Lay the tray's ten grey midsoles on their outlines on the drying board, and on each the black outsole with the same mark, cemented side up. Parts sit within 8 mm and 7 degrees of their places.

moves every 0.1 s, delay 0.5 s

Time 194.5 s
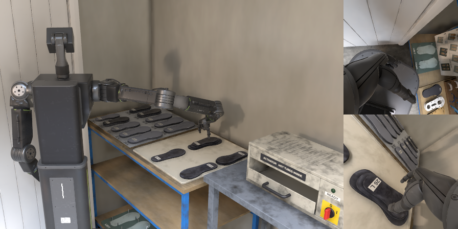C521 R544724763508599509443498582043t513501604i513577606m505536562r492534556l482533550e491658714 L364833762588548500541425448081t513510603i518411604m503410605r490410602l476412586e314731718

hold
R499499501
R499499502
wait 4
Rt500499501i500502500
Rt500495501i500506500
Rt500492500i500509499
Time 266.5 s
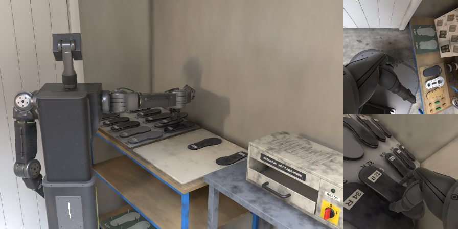C521 R503723826496600501440497580037t512503604i513568606m505538553r491536547l482535543e506665736 L382833722588548499540425448081t513510603i518411604m503410605r490410602l476412586e332731678

R499510499t500505500i500495499
R499506499t499499500i500501500
Ri500501500
Rt500498500i500502500
Rt500498500i500503500
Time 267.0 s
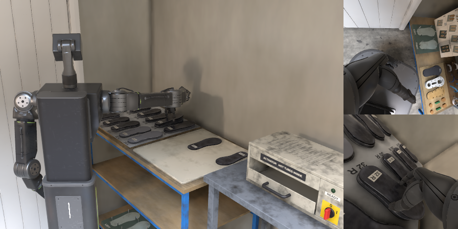C521 R497729833497600501439497579037t512503605i513568606m505538553r491536547l482535543e500668746 L382833722588548499540425448081t513510603i518411604m503410605r490410602l476412586e332731677

Rt500495500i500508500m500499502r500500501l500500501
R499498499t501490499i500514500m500499505r500498503
R499497499t501490499i500516498m500498506r500497504l500498504
Ri500509498m500499506r500500504l500499503
Rt500499500m500500505r500500503l501498503
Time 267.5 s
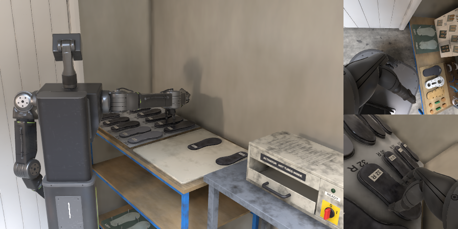C521 R497731833497600501439497579040t512501604i513570606m505538553r491536547l482535543e499669746 L382833722588548499540425448081t513510603i518411604m503410605r490410602l476412586e332731677

Rl501499502
Rr500500502l501499502
Rr500500502
Rl500500501
R499497499r500500501
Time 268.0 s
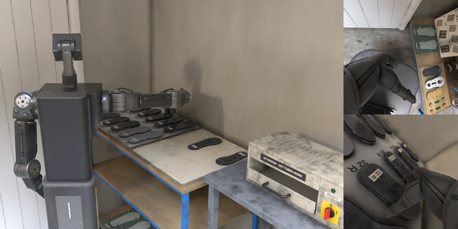C521 R497731834497600501439497579058t513490603i513585605m505536560r492534552l482533547e499669746 L382833722588548499540425448081t513510603i518411604m503410605r490410602l476412586e332731677

R499493499
R499488499l500501501
R499484499
R502485495t500501500i499502499
R507490487
R514495477
R521498467500501501500
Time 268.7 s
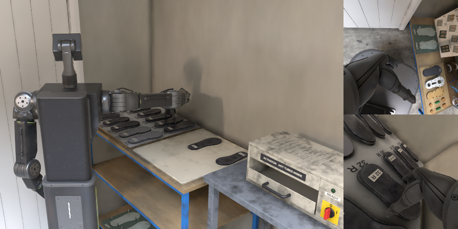C521 R497730834497600501439497579057t513491604i513584605m505537562r492534555l482532549e500669746 L382833722588548499540425448081t513510603i518411604m503410605r490410602l476412586e332731677

R528499457
R534499448
R538499442499501501500
R540499439
R540499438499501502500
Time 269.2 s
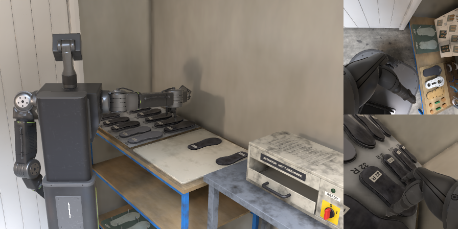C521 R499726831497600501439497579055t513492604i512583606m505537562r492534555l482533550e502667742 L382833722588548499540425448081t513510603i518411604m503410605r490410602l476412586e332731677

R541499438499501502500
R541499438
R541499438498501501500
R541500438
R541501438498501501500
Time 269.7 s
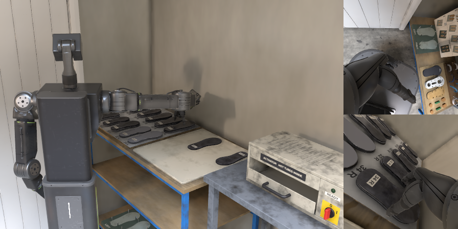C521 R512726811496600501440497580055t513492604i512583606m505537562r492534555l482533550e511664725 L382833722588548499540425448081t513510603i518411604m503410605r490410602l476412586e332731677

R539501441499501501500
R535501447499501501500
R529501456e501498486
R521501467
R513501479
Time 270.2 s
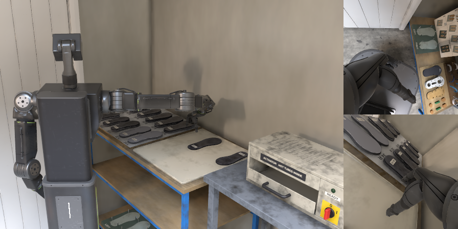C521 R529726786494600500442497581055t513492604i512583606m505537562r492534555l482533550e515659708 L382833722588548499540425448081t513510603i518411604m503410605r490410602l476412586e332731677

R507500489
hold
hold
hold
hold
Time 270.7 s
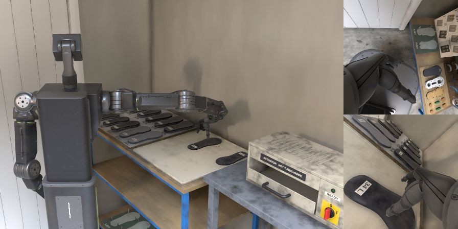C521 R543727766493600499443497582055t513492604i512583606m505537562r492534555l482533550e515656700 L382833722588548499540425448081t513510603i518411604m503410605r490410602l476412586e332731677

hold
hold
hold
R498499500
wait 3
R501509500
R502518500500500501500
R501523500
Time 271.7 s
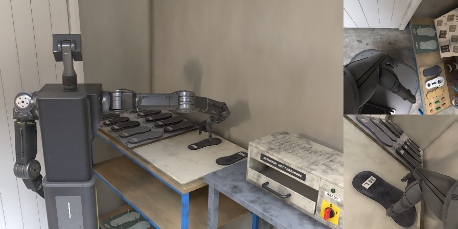C521 R544727764493600499443497582055t513492604i512583606m505537562r492534555l482533550e515656699 L382833722588548499540425448081t513510603i518411604m503410605r490410602l476412586e332731677

R500523500
R500520500
R499517499t500505501i500500499
R499513499t500508501i500498500
R499510500i500499499
Ri500501499
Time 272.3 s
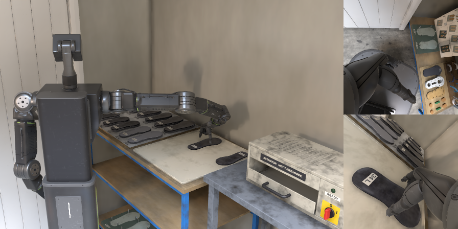C521 R545732764492600499443496582055t513492604i512583606m505537562r492534555l482533550e515658702 L382833722588548499540425448081t513510603i518411604m503410605r490410602l476412586e332731677

Rt501509501i500506499
hold
hold
R499509500t500509501
hold
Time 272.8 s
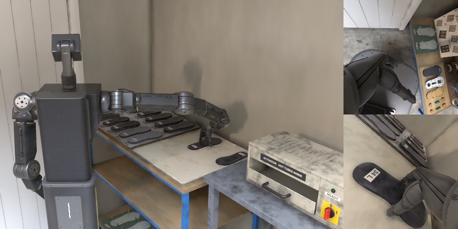C521 R545737764493600498443497582053t512492603i512579606m505537562r492534555l482533550e515660705 L382833721588548499540425448081t513510603i518411604m503410605r490410602l476412586e332731677

hold
R499508501
R499506501t501508501
R499505501
R498503501t500506501i500499500
R498502501t500514502i500491502m500500499r500500499l500500499
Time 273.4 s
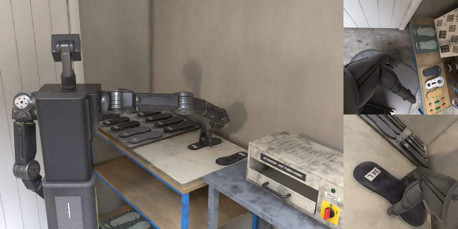C521 R545737763494600497443499582053t512495604i512583606m505537562r492534555l482533550e515660705 L382833721588548499540425447081t513510603i518411604m503410605r490410602l476412586e332731677

R498500501t501522501i501483502m500500497r500500498l500500498
R498499501t501526501i501482502l501500498
R498498501m500500497r500500498l501500498
R498497501i500486501m500500497r500500498l501500498
R498496501r500500498
R498494501t501518500i500484501m500500497r500500498l500500498
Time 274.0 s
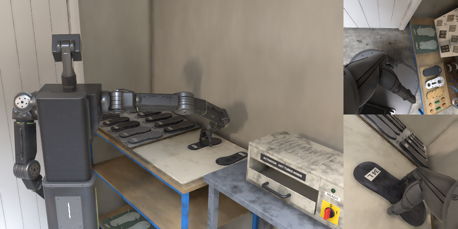C521 R545737763494600497443499582052t512495604i512582606m505537562r492534555l482533550e515660705 L382833721588548499540425447081t513510603i518411604m503410605r490410602l476412586e332731677

R498492500i501482501r500500498l500500498
R498488499
R498484499m500500498r500500498l500500498
R493478499
R485475499
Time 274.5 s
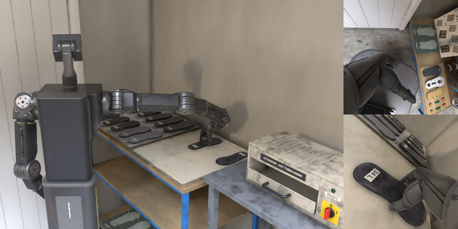C521 R545736764493600498443497582043t512502605i513577607m505537557r492534552l483533547e515660704 L382833722588548499540425448081t513510603i518411604m503410605r490410602l476412586e332731677

R470478497m500501499r500501499l500501499
R455484495e497484463
R443490494
R436494494
R433496494r499501499l500501500
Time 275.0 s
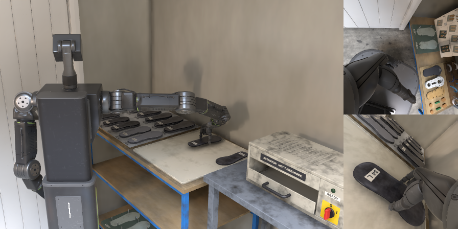C521 R545732764492600499443497582042t512503605i513577607m505537554r492534549l482533544e515658702 L382833722588548499540425448081t513510603i518411604m503410605r490410602l476412586e332731677

R432497494500499501500
R431497494
R431497494
R431497494
R432497494
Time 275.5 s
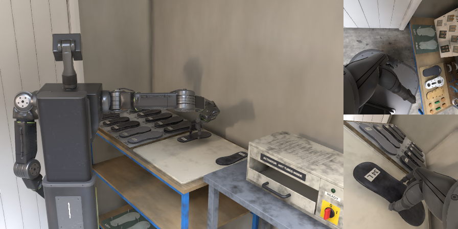C521 R528726762493600498443497582042t512503605i513577607m505538553r492535548l482534543e514651688 L382833722588548499540425448081t513510603i518411604m503410605r490410602l476412586e332731678

R438497494
R445497495501499501500
R457498496
R469498497
R481499498
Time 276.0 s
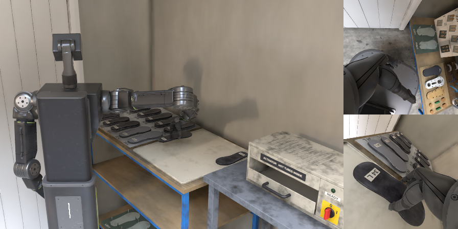C521 R501725760493600498442497581042t512503605i513577607m505538553r491536547l482535543e511645681 L382833722588548499540425448081t513510603i518411604m503410605r490410602l476412586e332731678

hold
hold
hold
hold
R494499507
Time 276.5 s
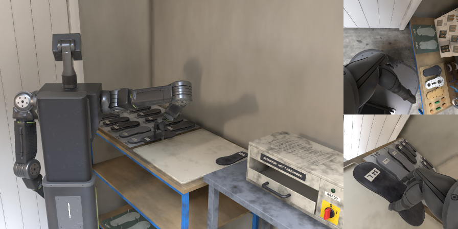C521 R481724759493600499442497581042t512503605i513577607m505538553r491536547l482535543e510639682 L382833722588548499540425448081t513510603i518411604m503410605r490410602l476412586e332731678

R488499514
R482499524
R476499531
R472499537
R469500540500501500500
R470502539
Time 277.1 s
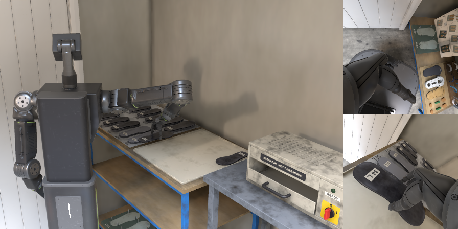C521 R479724759492600499441496581042t512503605i513577607m505538553r491536547l482535543e510639683 L382833722588548499540425448081t513510603i518411604m503410605r490410602l476412586e332731678

R474506534
R482510523
R489514512
R495515504
R498514500t501512500i500487501
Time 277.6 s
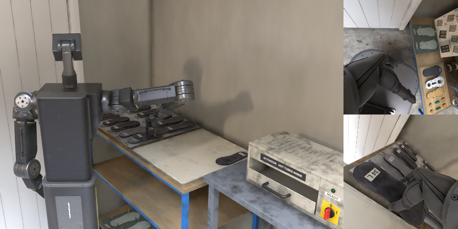C521 R470724771492600498441497581042t512503605i513577607m505538553r491536547l482535543e514643695 L382833722588548499540425448081t513510603i518411604m503410605r490410602l476412586e332731678

R499510499t500504500i500496500
R499507499t500499500i500501500
Rt500499500i500501500
Rt500499500i500501500
Rt500499501i500501500
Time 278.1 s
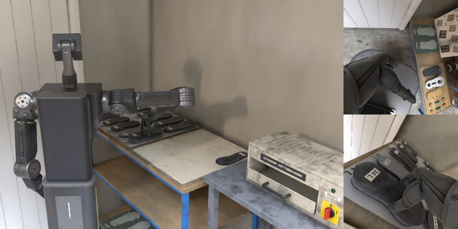C521 R463728780492600498442497581042t512503605i513577607m505538553r491536547l482535543e515654705 L382833722588548499540425448081t513510603i518411604m503410605r490410602l476412586e332731678

R499499500t500493499i500503499m500500501r500499501l500500501
R499498500t500491499i500506499m500499505r500499504l500500502
R499497500i500507498m500500505r500499503l501498504
Rt500496499i500507498m500500505r500499506l500499502
Ri500505499m500500505l501499504
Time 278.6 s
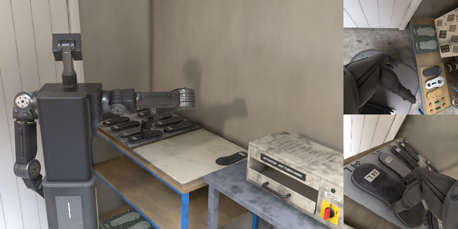C521 R463731780492600499442497581046t512500605i513579607m505538553r491536547l482535543e515655706 L382833722588548499540425448081t513510603i518411604m503410605r490410602l476412586e332731678

hold
Rt500499500r500500502l501499502
Rm500500501l500500501
Rl500500501
R499497499l500500501
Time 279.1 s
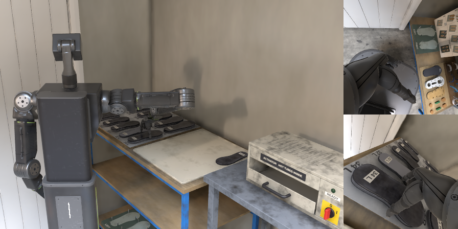C521 R463731780492600499442497581057t512491604i513585605m505537557r491535551l482534546e515655706 L382833722588548499540425448081t513510603i518411604m503410605r490410602l476412586e332731678

R499494499
R499489499
R499485499
R503484498499502499500t500506502i500497501
R509487497498507498500t500511503i500492502m500500499r500500499l500500499
R518491494496513498500t500505502i500498501m500500501r501500500l501500500
R528495491494521497500t500499500m500500501
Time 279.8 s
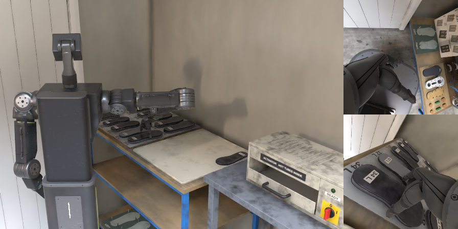C521 R463730780492600499442497581060t512490603i513587605m505537562r491534556l482533550e515655705 L382833722588548499540425448081t513510603i518411604m503410605r490410602l476412586e332731678

R539497487492528497500i500503499l500500501
R548499484491535497500
R554499482491539497500r499500500
R557499480492541498500
R558499479494542499500
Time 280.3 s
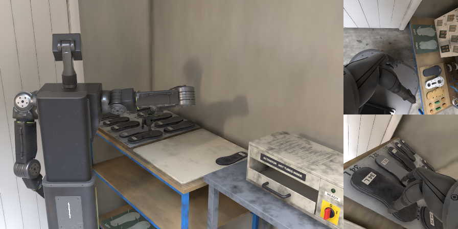C521 R466725779494600497447499585049t512498605i513581606m505537562r492534555l482533549e515651703 L382833722588548499540425448081t513510603i518411604m503410605r490410602l476412586e332731678

R559499478495543499500
R559499477496543500500
R558499476497543500500
R558499475498543500500
R557499474499543500500
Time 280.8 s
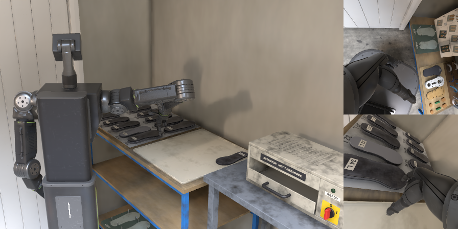C521 R485725773493599488490511599054t512494605i513584605m505537563r492534555l482533550e513641695 L382833722588548499540425448081t513510603i518411604m503410605r490410602l476412586e332731678

R557499472499543500500
R555499471500543499500
R555499469500543499500
R554499468500543499500
R553499467500544499500
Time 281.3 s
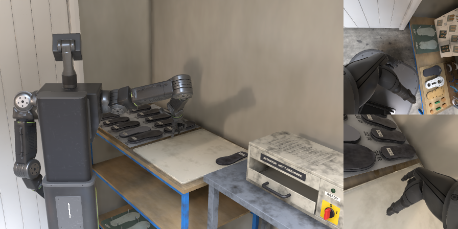C521 R508725764485598489547517587054t512494605i513584605m505537563r491534555l482533550e510634687 L382833722588548499540425448081t513510603i518411604m503410605r490410602l476412586e332731678

R552500466499544498500
R550500465499544498500
R549500463499543497500e502506500
R548499462499543496500e503508501
R547500461498543495500
